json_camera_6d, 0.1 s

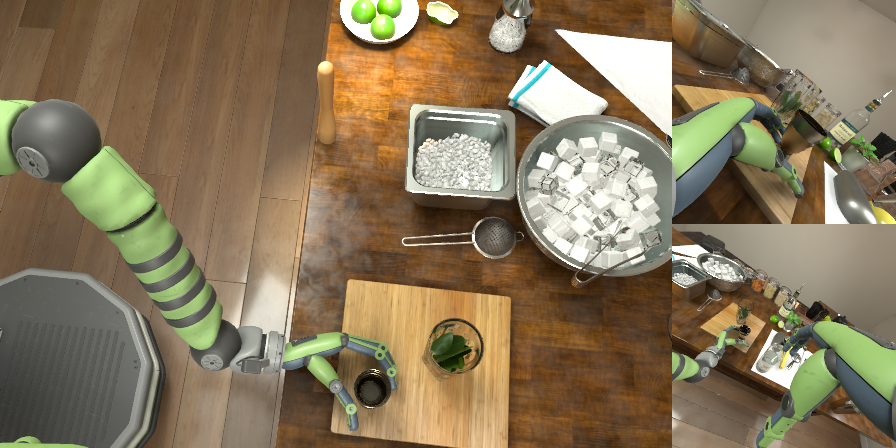R -240 241 652, 0 36 93, 99 10 -4, 118, tips 15 -28 141, 23 110 144, 6 110 144. L 52 271 1016, 69 73 4, -71 68 -15, 69, tips 15 1 145, 23 -83 144, 6 -82 144. Camera 2035, 0 -36 -93
{"right": {"position": [-0.240, 0.241, 0.652], "rotation": [0.102, -0.929, 0.355, 0.995, 0.096, -0.036], "gripper": 0.118, "thumb": [0.015, -0.028, 0.141], "index": [0.023, 0.110, 0.144], "middle": [0.006, 0.110, 0.144]}, "left": {"position": [0.052, 0.271, 1.016], "rotation": [0.134, -0.078, -0.988, -0.713, 0.684, -0.151], "gripper": 0.069, "thumb": [0.015, 0.001, 0.145], "index": [0.023, -0.083, 0.144], "middle": [0.006, -0.082, 0.144]}}

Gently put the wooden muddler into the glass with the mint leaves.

{"right": {"position": [-0.240, 0.241, 0.653], "rotation": [0.102, -0.929, 0.355, 0.995, 0.095, -0.036], "gripper": 0.118, "thumb": [0.015, -0.028, 0.141], "index": [0.023, 0.110, 0.144], "middle": [0.006, 0.110, 0.144]}, "left": {"position": [0.052, 0.271, 1.016], "rotation": [0.134, -0.079, -0.988, -0.713, 0.684, -0.151], "gripper": 0.068, "thumb": [0.015, 0.000, 0.145], "index": [0.023, -0.082, 0.144], "middle": [0.006, -0.082, 0.144]}}
